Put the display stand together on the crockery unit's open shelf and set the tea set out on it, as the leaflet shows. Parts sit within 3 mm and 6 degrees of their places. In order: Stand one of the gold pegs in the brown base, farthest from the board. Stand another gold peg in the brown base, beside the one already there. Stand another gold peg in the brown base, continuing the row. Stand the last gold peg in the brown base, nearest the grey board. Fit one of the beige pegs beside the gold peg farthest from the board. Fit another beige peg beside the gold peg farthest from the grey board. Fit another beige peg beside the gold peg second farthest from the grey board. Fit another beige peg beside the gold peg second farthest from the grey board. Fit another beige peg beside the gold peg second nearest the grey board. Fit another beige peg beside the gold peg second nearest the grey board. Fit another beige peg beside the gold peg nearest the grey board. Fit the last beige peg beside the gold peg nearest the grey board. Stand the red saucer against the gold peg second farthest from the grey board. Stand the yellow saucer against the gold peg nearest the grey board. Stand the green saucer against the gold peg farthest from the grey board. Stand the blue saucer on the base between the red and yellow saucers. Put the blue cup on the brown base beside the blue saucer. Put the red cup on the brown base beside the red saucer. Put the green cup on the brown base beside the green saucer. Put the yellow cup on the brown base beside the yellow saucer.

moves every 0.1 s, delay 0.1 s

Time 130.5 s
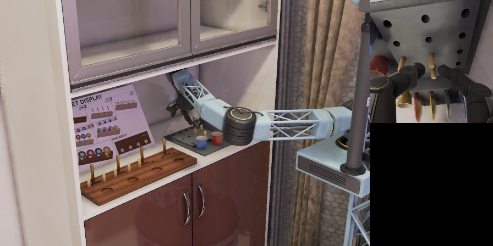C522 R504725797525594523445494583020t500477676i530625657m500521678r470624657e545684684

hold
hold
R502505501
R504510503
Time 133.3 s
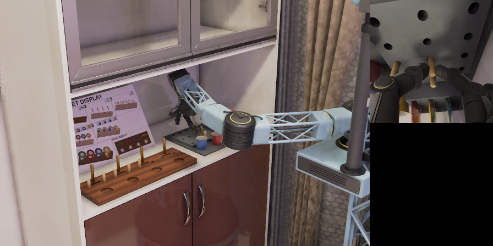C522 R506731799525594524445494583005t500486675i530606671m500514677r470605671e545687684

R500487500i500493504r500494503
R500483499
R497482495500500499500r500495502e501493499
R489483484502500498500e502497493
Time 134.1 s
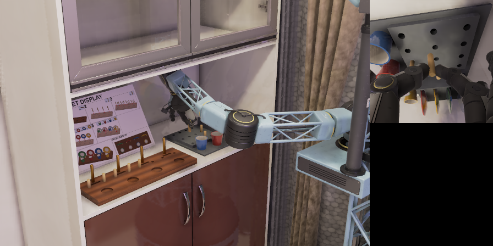C522 R496719783530591529444492583005t500486675i530598676m500514677r470595676e547684676

R474493450502500498500
R476493449501500499500e510481478
R478494449501500499500e510481480
R479491450503499498500e509488482
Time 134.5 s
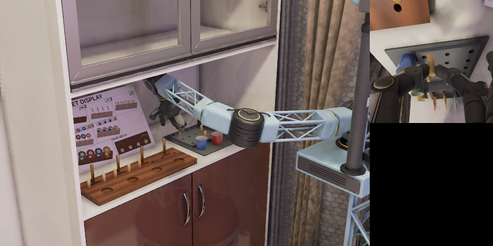C522 R486716761533589532444491582005t500486675i530597676m500514677r470595676e551676667

R480492452504498498500e509490483
R476494453504497498500e506489489
R473497456502497499500
R469504461498499502500
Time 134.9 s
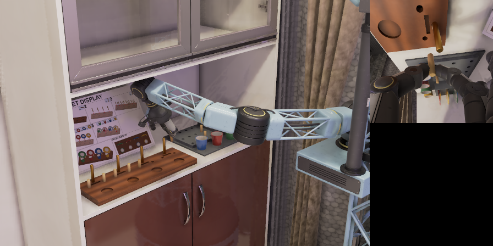C522 R474714739534586538441488580005t500486675i530597676m500514677r470595676e554673663

R467512465493501505500
R468517471490503507500e493496520
R472521477490503507500e493501518
R481521486492502505500e496502512
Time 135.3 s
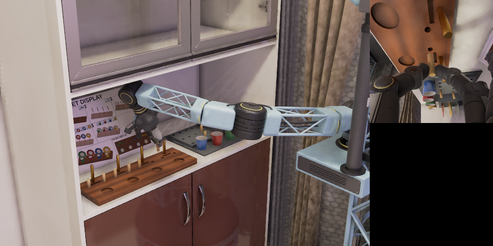C522 R462720728528592528444492582005t500486675i530597676m500514677r470595676e551672670

R490517493494501504500e497504505
R497510498e499504500
R499504500e500500499
hold
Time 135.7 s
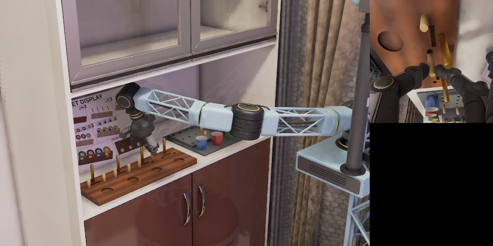C522 R460725726526594524445494583005t500486675i530597676m500514677r470595676e550673671

hold
hold
hold
R501501500501500501500
R502503500502500502500
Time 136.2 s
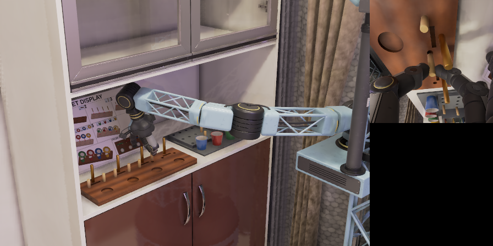C522 R459725726525594523445494583005t500486675i530597676m500514677r470595676e550673670

R503505499503500503500
R502505500502500503500
R501505500
R500505501
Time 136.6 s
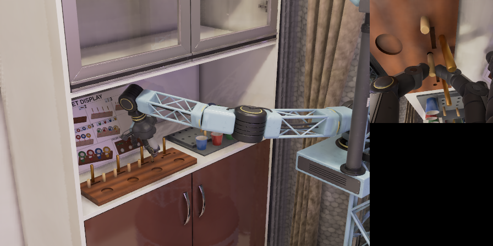C522 R460727726522594526445490583005t500486675i530597676m500514677r470595676e552674666

R501506501
R501505500
R500505500
R500506500
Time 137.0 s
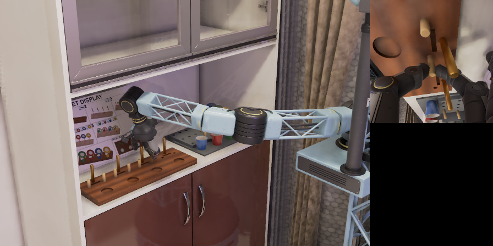C522 R460730726522594526445490583005t500486675i530597676m500514677r470595676e552675665

R500506500
R500504500
R500502500
hold
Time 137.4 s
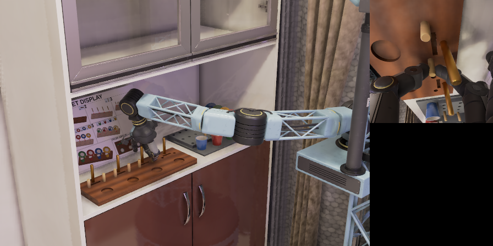C522 R460731726522594526445490583005t500486675i530597676m500514677r470595676e552676665

hold
R500500500
hold
hold
hold
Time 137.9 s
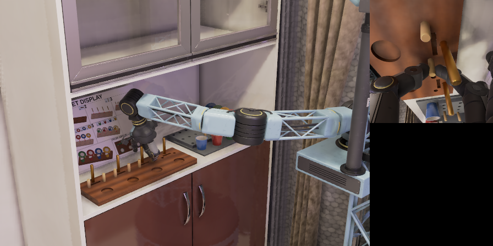C522 R460731726522594526445490583006t500485675i530597676m500515678r470595676e552676665

Rt500514494m500477490
Rt500504499m500493498
Rt500499500m500500501
Rm500501500
Rt500499499
Rm500500499
Rt500497500m500502499
Rt500493500i500510494m500505499r500511494
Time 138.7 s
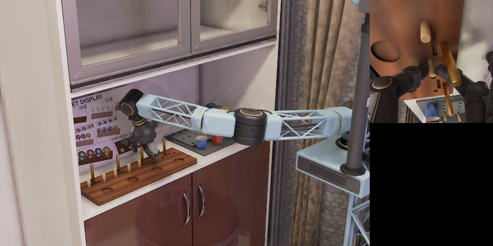C522 R460732726522594526445490583010t500483675i530597676m500517678r470595676e552676665

Rt500492501i500516490m500506500r500517491
Rt500495501i500520487m500503501r500523486
R500498500i500516489r500516489
R499494499i500512491r500510492
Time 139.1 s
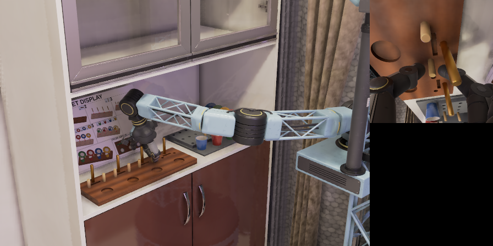C522 R460731726522594526445490583022t500477676i530614665m500522678r470615665e552676665

R498489498i500507494r500505496
R497485497i500504496
R497483499501501500500
R501479507502502498500r500505496
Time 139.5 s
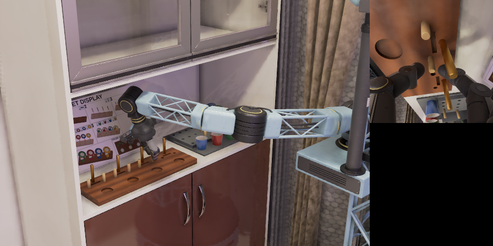C522 R459727725522594526445490583022t500476676i530623658m500522678r470620661e552673667

R506477517504502495500i500501499r500504496
R514477529505503494500e495499514
R522480536506503493500t500501500m500499500e497497509
R528487538504503494500e500496501
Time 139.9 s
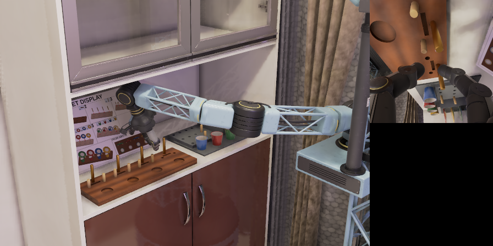C522 R463717734529591531448488584022t500476676i530624657m500521678r470624658e550671672

R531494537503503496500
R534501537501503497500
R536505537500503498500e504503490
R539505539499503499500e503502492
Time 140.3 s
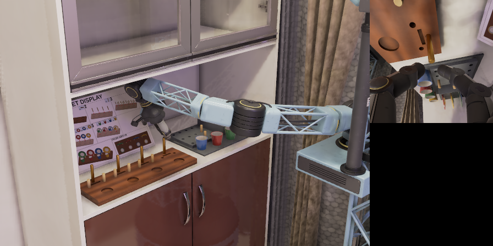C522 R476716749535588532451489586020t500477676i530624657m500521678r470624657e552670669

R540505539499502500500e503500493
R541505539498502500500e502497497
R541505539498503500500e500497501
R541505539498504500500e498496506
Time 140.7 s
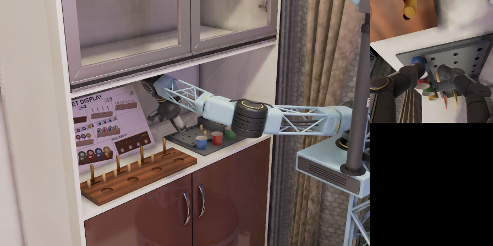C522 R493718766536589528454491588020t500477676i530624657m500521678r470624657e552668668

R540506539498504500500e497497509
R536509535498503500500e497499509
R531510529499502500500e496501509
R522511520499502500500e498503505
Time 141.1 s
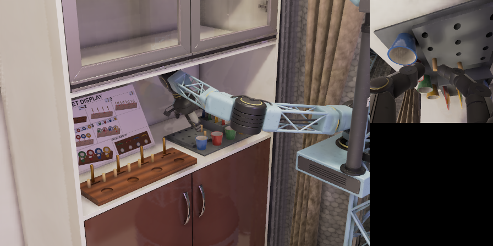C522 R509721781536590523459494591020t500477676i530624657m500521678r470624657e551667672

R514510512
R506506505
hold
R500500500
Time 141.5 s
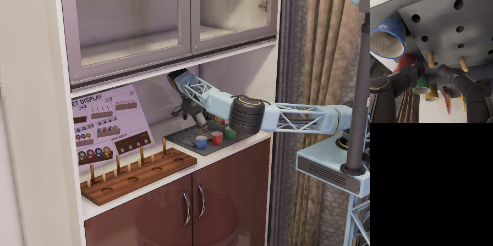C522 R514724785537591521460495591020t500477676i530624657m500521678r470624657e551668673

hold
R501501501
R503506501
R504511502
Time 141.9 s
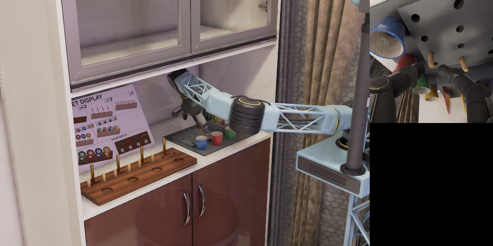C522 R515725786537591522460494591020t500477676i530624657m500521678r470624657e550668672

R505513503
R505512503
R504509503e499508499
R503506502
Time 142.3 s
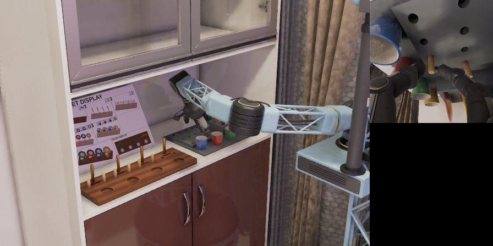C522 R516730787537590522460495591020t500477676i530624657m500521678r470624657e550671672

R502503501
R501501500
hold
Rt500504500m500496500
Rt500505500m500495500
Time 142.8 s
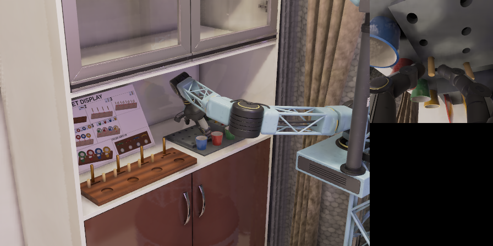C522 R517731787537591522460494591020t500477676i530624657m500521678r470624657e550672672

Rt500505500m500495500
Rt500505500m500495500
Rt500505500m500495500
Rt500501500m500499500
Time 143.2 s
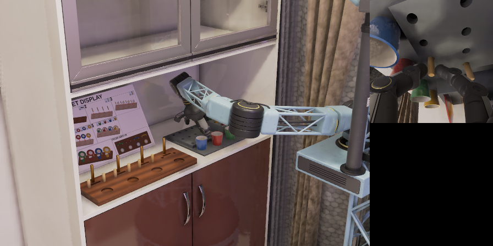C522 R517731787537590522460494591009t500482676i530624657m500515678r470624657e550672672

Rt500508496i500498503m500487494r500497503
Rt500516492i500495504m500475487r500493506
Rt500521489i500493506m500468482r500493506
Rt500520491i500492506m500469484r500492506
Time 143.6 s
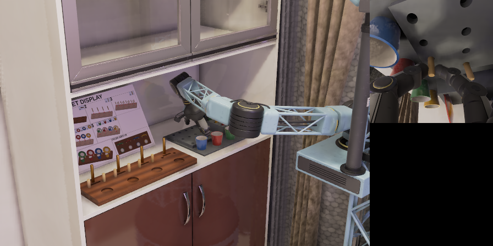C522 R517731787537591522460494591006t500485675i530621660m500514677r470620661e550672672

Ri500492506m500469484r500492506
Ri500492506r500492506
Ri500492505r500492505
Ri500492505r500492505
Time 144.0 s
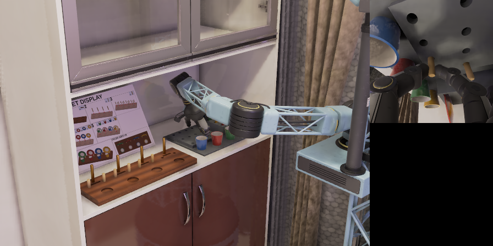C522 R517731787537590522460494591005t500485675i530612667m500514677r470611667e550672672

Ri500492505r500492505
R500496500i500492505r500492505
R500489500i500492504r500492504
R499483500i500492504r500495502
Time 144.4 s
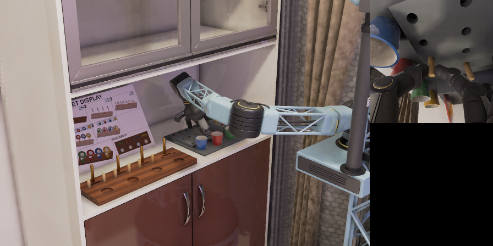C522 R517730787537590522460494591005t500485675i530602673m500514677r470602673e550670672

R498481498i500493503r500497501
R493480491501499500500i500496502r500496501e503493495
R485478481501497500500e505494490
R476480470501496500500e506495487
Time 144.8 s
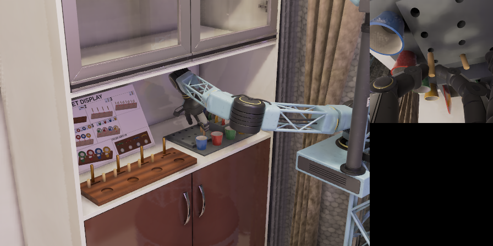C522 R514722784536590523459494591005t500485675i530595676m500514677r470596676e552667670

R470484464501496500500e506496486
R469491460500497499500e506500486
R469496459500497499500e506501487
R470500457500497500500e505503487
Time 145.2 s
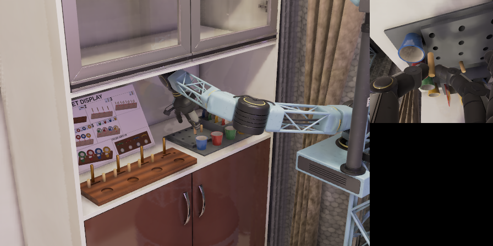C522 R502716769536590526454493589005t500485675i530595676m500514677r470594676e554666664

R470500454500497500500e505504487
R471500453500497500500e505504488
R470500454499497500500e504502492
R467500458499497500500
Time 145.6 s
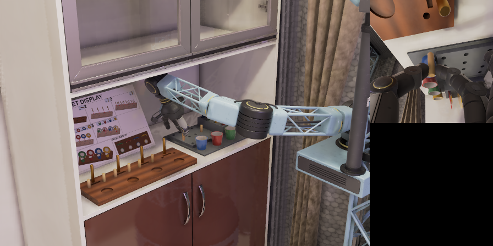C522 R489716749535589528450492586005t500485675i530595676m500514677r470594676e556668659

R464500465499496500500
R464507476498496501500e492504516
R467516486498497502500
R477523495498498501500
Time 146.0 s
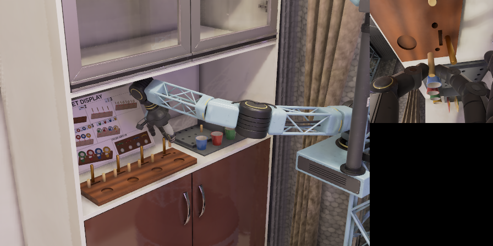C522 R474718736533590529445493583005t500485675i530595676m500514677r470594676e553670665

R488522499
R497514502
R500506502
hold
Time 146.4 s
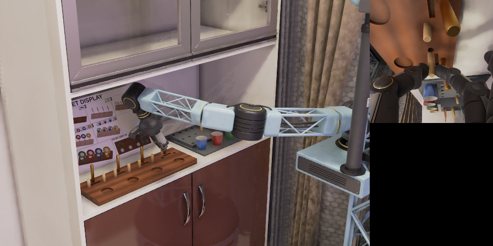C522 R470725735533590529444494583005t500485675i530595676m500514677r470594676e552672667

R500500500
hold
R501501500501500501500
R502503499502500502500
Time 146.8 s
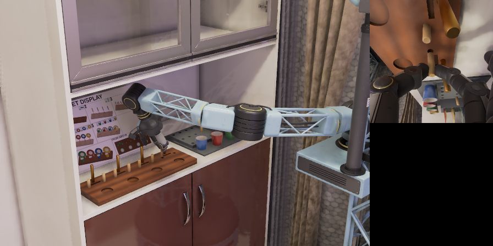C522 R469726735532590529444493583005t500485675i530595676m500514677r470594676e552672667

R502505499502500502500
R501506500
R500506500
R500506500e500505499
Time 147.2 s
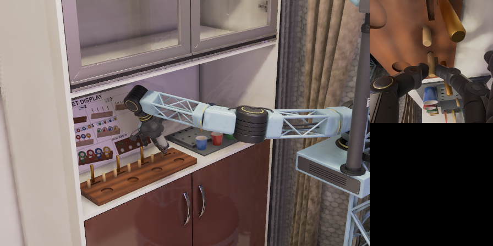C522 R470728735530590530444491583005t500485675i530595676m500514677r470594676e553674664

R500505500e500505499
R500505500e500505499
R500505500
R501506500
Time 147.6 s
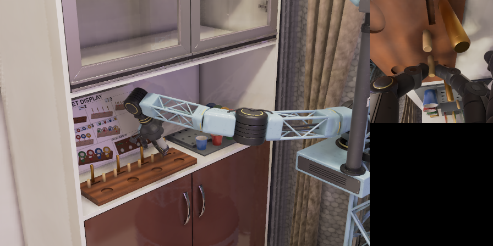C522 R470730735531590530444491583005t500485675i530595676m500514677r470594676e553676664

R501505501
hold
R500501500
hold
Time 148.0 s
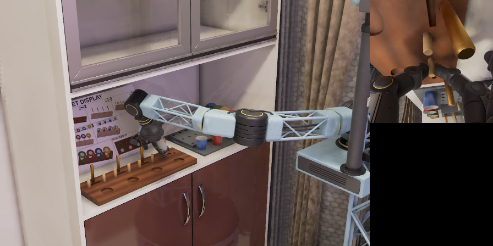C522 R470732735530590530444491583005t500485675i530595676m500514677r470594676e553676664

hold
Rt500512495m500479491
Rt500503499m500495498
Rt500499500m500501500
hold
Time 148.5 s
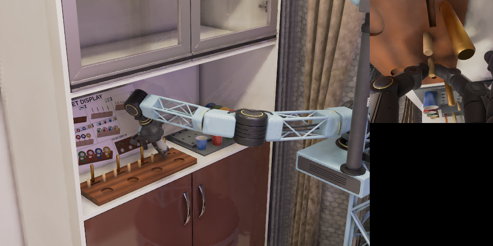C522 R470732735530590530444491583007t500485675i530595676m500515678r470594676e553676664

Rt500499500
Rt500499500m500500499
Rt500496500i500504498m500503500r500504498
Rt500493500i500514492m500505500r500514493
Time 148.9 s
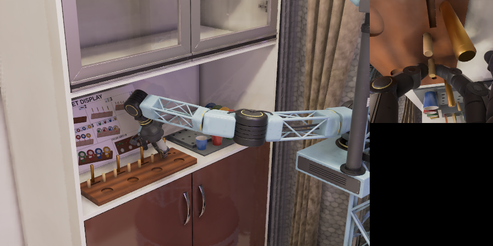C522 R470732735531590530444491583010t500483675i530595676m500516677r470594676e553676664

Ri500517491m500505500r500517491
Ri500516490m500503500r500520488
R500498500i500514490r500514491
R498493498i500513490r500511492
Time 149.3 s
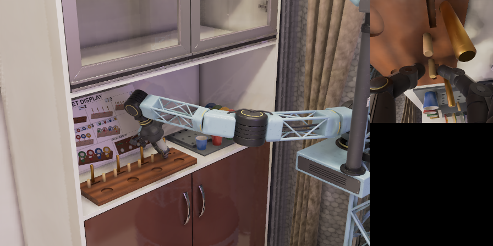C522 R470732735531590530444491583021t500477675i530612666m500521678r470614665e553676664

R496487497t500500501i500509493r500508494
R495484496i500506496r500506495
R495481497i500503498
R495476503500501498500e496492516
